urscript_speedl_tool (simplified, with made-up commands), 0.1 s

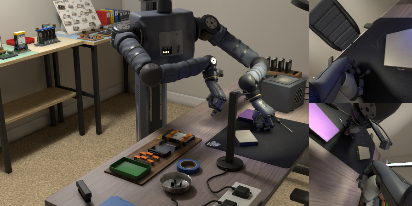R 247 722 1752, -36 92 -18, 70 14 -70, 0, tips 21 44 81, 17 48 125, 6 44 75, -10 40 66, -23 39 60. L 469 800 1735, -1 100 -2, -74 0 67, 8, tips 17 -30 106, 18 -63 107, 7 -43 74, -10 -40 66, -21 -39 59. Base. Camera 798, 0 36 93, 100 1 0

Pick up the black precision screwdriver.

right: speedl(in_tool([0.000, 0.000, 0.000, 0.00, 0.00, 0.00]), a=5)
right: rq_move(255)
right: set_thumb([0.000, 0.000, 0.000])
right: set_index([0.000, 0.000, 0.000])
right: set_middle([0.000, 0.000, 0.000])
right: set_ring([0.000, 0.000, 0.000])
right: set_little([0.000, 0.000, 0.000])
left: speedl(in_tool([0.000, 0.000, 0.000, 0.00, 0.00, 0.00]), a=5)
left: rq_move(252)
left: set_thumb([-0.005, -0.025, 0.000])
left: set_index([0.001, 0.025, 0.000])
left: set_middle([0.000, 0.000, 0.000])
left: set_ring([0.000, 0.000, 0.000])
left: set_little([0.000, 0.000, 0.000])
set_base([0.000, 0.000, 0.00])
